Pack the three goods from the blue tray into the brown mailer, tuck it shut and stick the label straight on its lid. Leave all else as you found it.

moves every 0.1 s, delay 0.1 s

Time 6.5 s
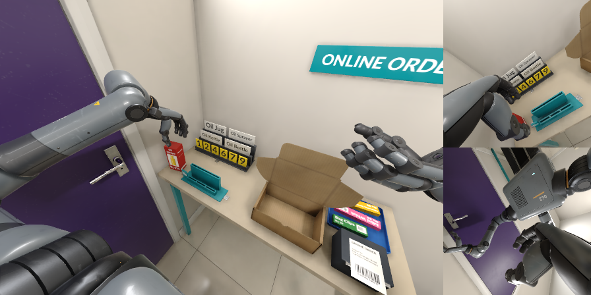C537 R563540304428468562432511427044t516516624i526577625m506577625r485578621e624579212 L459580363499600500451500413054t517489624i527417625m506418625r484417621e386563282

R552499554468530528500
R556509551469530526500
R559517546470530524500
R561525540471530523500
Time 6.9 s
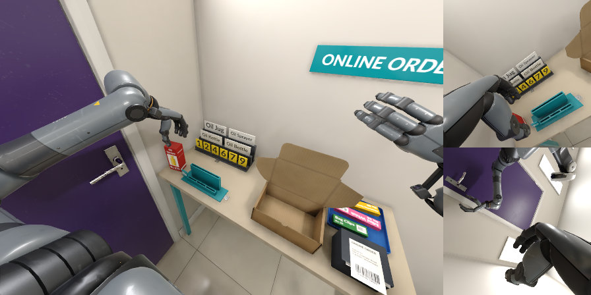C537 R587542328473487596417453471044t517516624i526577625m506577625r485578621e623582207 L459580363499600500451500413055t517489624i527417625m506418625r484417621e386563282

R562533533471529523500
R561541522471529523500
R560547513472529523500
R558552505472528522500
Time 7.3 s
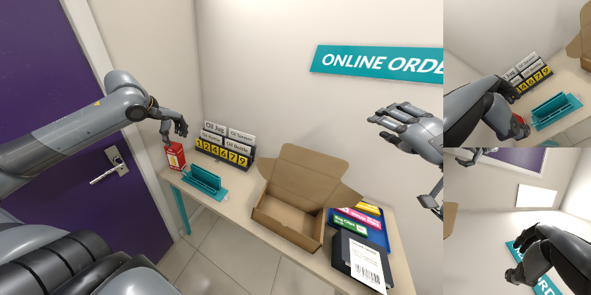C537 R615559340512528595439426530044t517516624i526577625m506577625r485578621e623582203 L459580363499600500451500413055t517489624i527417625m506418625r484417621e386563282

R555556499472527523500
R549559489473527523500
R542561479473526524500
R535563470473526526500
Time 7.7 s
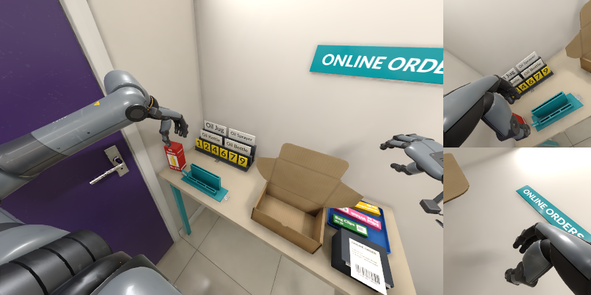C537 R638585337527570566486435575044t517516624i526577625m506577625r485578621e624579199 L459580363499600500451500413055t517489624i527417625m506418625r484417621e386563282

R529564464474526527500
R519564459475526530500
R510563459476525531500
R502559480482521526500
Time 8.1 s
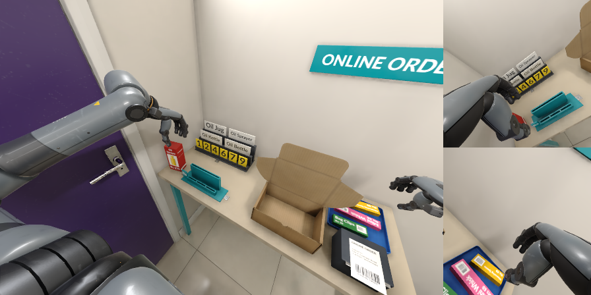C537 R648614319507596526540473588044t517516624i526577625m506577625r485578621e624574195 L459580363499600500451500413055t517489624i527417625m506418625r484417621e386563282

R496554507488515519500
R494547530494507509500
R495540539498502502500
R497530527
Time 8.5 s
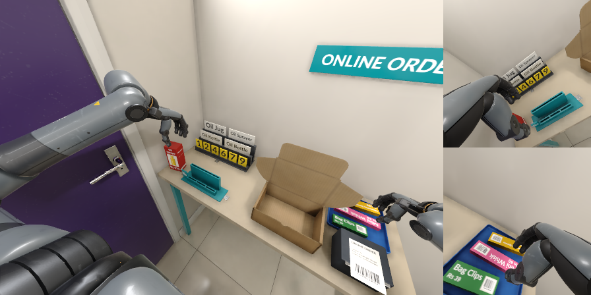C537 R645637323486598511559499581044t517516624i526577625m506577625r485578621e623583205 L459580363499600500451500413055t517489624i527417625m506418625r484417621e386563282

R498520511
R500510502
hold
hold
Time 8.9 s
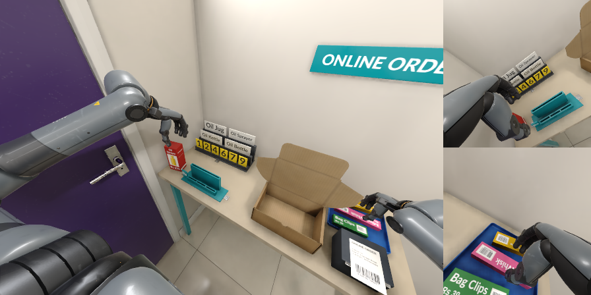C537 R645645328487598511559499581044t517516624i526577625m506577625r485578621e620590214 L459580363499600500451500413055t517489624i527417625m506418625r484417621e386563283

hold
hold
hold
hold
